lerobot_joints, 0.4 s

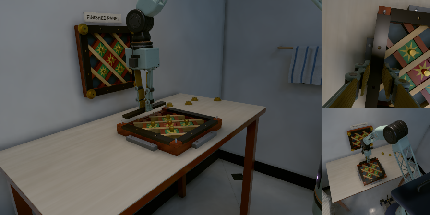R joints -17 38 102 -2 40 -72, 769 220 86, 1 -2 -100, -100 0 -1, 29. Torso joints 23. Base. Camera 92 876 359, 64 -71 -29, -75 -66 -3
{"j1.pos": -17.0, "j2.pos": 37.9, "j3.pos": 102.3, "j4.pos": -1.8, "j5.pos": 39.5, "j6.pos": -71.8, "grip.pos": 16, "t1.pos": 23.0, "forward.pos": 0.0, "left.pos": 0.0, "turn_left.pos": 0.0}

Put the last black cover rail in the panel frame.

{"j1.pos": -16.8, "j2.pos": 38.5, "j3.pos": 102.5, "j4.pos": -0.2, "j5.pos": 38.8, "j6.pos": -73.2, "grip.pos": 0, "t1.pos": 23.1, "forward.pos": 0.0, "left.pos": 0.1, "turn_left.pos": 0.0}
